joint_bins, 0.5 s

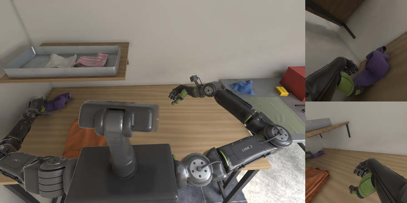R joints 114 77 -101 112 114 -46 42, 461 -213 217, -7 70 -71, 100 9 -1, 38, tips 15 20 124, 21 73 126, 4 74 126, -13 74 122, -27 76 109. L joints 53 65 -60 56 -54 2 133, 643 604 32, 63 12 -77, -76 -13 -64, 42, tips 15 -18 124, 21 -76 125, 4 -76 125, -12 -76 122, -27 -78 110. Torso joints 304. Base. Camera -214 -59 777, 76 -5 -65, -6 -100 1

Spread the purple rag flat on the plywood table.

128 128 128 128 128 128 128 101 128 128 128 128 128 128 128 128 128 128 128 128 128 128 128 126 130 128 131 129 126 128 44 129 112 125 127 137 126 128 132 127 128 133 128 128 132 128 128 128 128 128
